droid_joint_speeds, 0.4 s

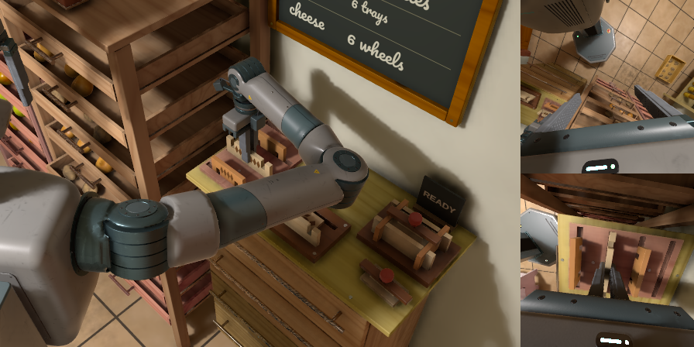R joints 67 53 -66 103 -102 98 -6, 592 -343 46, 0 0 -100, 80 -61 0, 11. L joints -30 147 76 125 143 -83 81, 342 118 407, 0 0 -100, 0 100 0, 128. Torso joints 777. Base. Camera -457 -509 1128, 67 9 -74, 13 -99 0

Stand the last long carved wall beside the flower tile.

[0.07, 0.07, 0.05, 0.07, 0.09, 0.09, 0.01, 1.00, 0.00, 0.00, 0.00, 0.00, 0.00, 0.00, 0.00, 0.00, 0.000, 0.000, 0.000, 0.000]
